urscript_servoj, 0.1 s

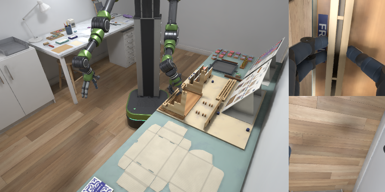R joints 10 53 22 2 -104 3, 691 -326 137, 19 -3 -98, 96 -22 19, 126, tips 0 -75 146, 12 74 147, -12 74 147. L joints -4 21 66 -38 -79 -115, 590 253 73, -17 4 -98, 50 87 -5, 21, tips 0 20 144, 12 -18 147, -12 -18 147. Torso joints 698. Base. Camera 1711 167 914, -78 -10 -61, -10 99 -3
servoj([0.1766, 0.9259, 0.3892, 0.0332, -1.8189, 0.0466]) # right
rq_move(0) # right
set_thumb([0.000, -0.075, 0.146]) # right
set_index([0.012, 0.074, 0.147]) # right
set_middle([-0.012, 0.074, 0.147]) # right
servoj([-0.0734, 0.3715, 1.1448, -0.6564, -1.3780, -1.9992]) # left
rq_move(212) # left
set_thumb([0.000, 0.020, 0.144]) # left
set_index([0.012, -0.018, 0.147]) # left
set_middle([-0.012, -0.018, 0.147]) # left
set_torso([0.698])
set_base([0.000, 0.000, 0.0000])

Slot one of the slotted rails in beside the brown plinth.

servoj([0.1765, 0.9272, 0.3870, 0.0333, -1.8181, 0.0467]) # right
servoj([-0.0728, 0.3723, 1.1420, -0.6556, -1.3765, -1.9989]) # left
rq_move(206) # left
set_thumb([0.000, 0.022, 0.144]) # left
set_index([0.012, -0.021, 0.147]) # left
set_middle([-0.012, -0.021, 0.147]) # left
set_base([0.000, 0.000, 0.0002])
